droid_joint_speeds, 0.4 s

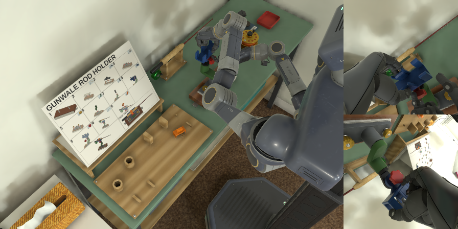R joints 58 -2 -29 105 -112 67 6, 520 -235 203, 100 -3 -3, 2 94 -33, 42, tips 15 8 124, 13 87 125, 6 44 74, -10 40 66, -21 39 59. L joints -32 68 -41 46 7 -85 57, 559 -197 226, -1 0 -100, -100 2 1, 38, tips 17 -20 124, 23 -74 126, 6 -73 125, -10 -43 56, -22 -42 51. Torso joints 664. Base. Camera 22 683 1252, 35 -42 -83, -77 -64 0

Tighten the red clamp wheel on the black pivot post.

[-0.01, 0.01, 0.01, 0.01, 0.03, 0.01, 0.02, 0.60, 0.000, 0.000, 0.000, 0.005, -0.002, 0.000, 0.000, 0.000, 0.000, 0.000, 0.000, 0.000, 0.000, 0.000, 0.000, 0.00, -0.01, 0.00, 0.01, 0.00, 0.00, 0.01, 0.76, -0.004, 0.000, 0.000, 0.000, 0.000, 0.000, 0.000, 0.000, 0.000, 0.000, 0.000, 0.000, 0.000, 0.000, 0.000, 0.000, 0.000, 0.000, 0.000]
